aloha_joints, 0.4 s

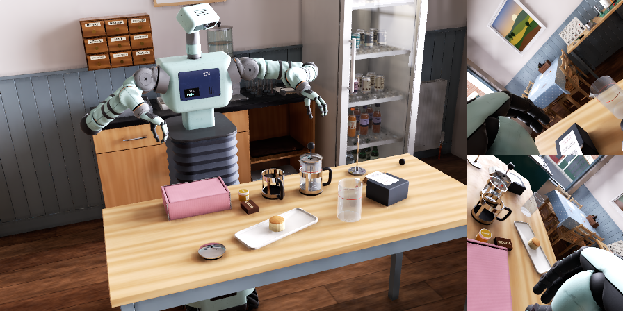R joints 24 59 -3 127 106 -96 31, 402 -238 291, 6 6 -100, 70 71 9, 12, tips 13 27 104, 17 52 105, 3 51 105. L joints 7 82 0 133 61 -89 96, 435 401 307, 32 12 -94, -88 -34 -34, 58, tips 13 -4 105, 18 -75 105, 4 -74 105. Torso joints 342. Base. Camera 2104 -433 897, -89 25 -38, 29 95 -6
[0.119, 1.428, -0.007, 2.318, 1.056, -1.558, 1.669, 0.71, 0.013, -0.004, 0.105, 0.018, -0.075, 0.105, 0.004, -0.074, 0.105, 0.419, 1.030, -0.044, 2.218, 1.841, -1.677, 0.536, 0.15, 0.013, 0.027, 0.104, 0.017, 0.052, 0.105, 0.003, 0.051, 0.105, 0.342, 0.000, 0.000, 0.000]

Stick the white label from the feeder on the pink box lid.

[-0.020, 1.309, 0.007, 2.234, 0.714, -1.304, 1.543, 0.43, 0.012, -0.015, 0.105, 0.018, -0.061, 0.105, 0.004, -0.061, 0.105, 0.419, 1.029, -0.045, 2.217, 1.841, -1.677, 0.535, 0.15, 0.012, 0.027, 0.104, 0.017, 0.052, 0.105, 0.003, 0.051, 0.105, 0.342, 0.000, 0.000, 0.000]
